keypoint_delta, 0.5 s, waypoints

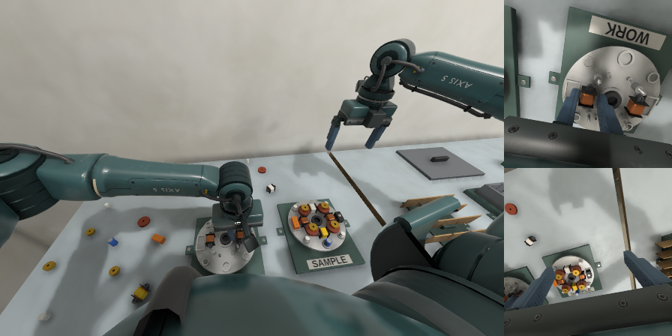R 278 275 397, -1 100 1, 100 1 7, 110. L -32 438 211, 0 100 1, -99 0 -13, 30. Base. Camera 1298, 0 68 74, 100 0 0

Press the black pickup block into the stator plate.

R501500501497499496497502499 L483459513484500504514500497 B500500500
